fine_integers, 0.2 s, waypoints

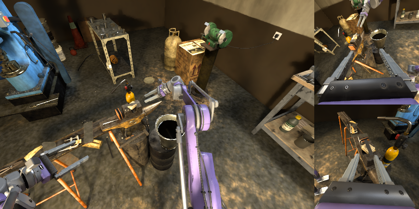R 687 -221 347, 26 82 -51, 95 -32 -4, 45. L 375 173 482, 48 -75 -46, -87 -44 -20, 80. Camera 30 -30 1024, 62 -26 -74, -38 -92 0
68701,-22121,34703,-18899,-13209,-10419,4500,37495,17300,48237,19543,-13774,13557,8000

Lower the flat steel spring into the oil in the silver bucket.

71171,-21289,33916,-18219,-14231,-10181,4500,37495,17296,48256,19532,-13776,13553,8000
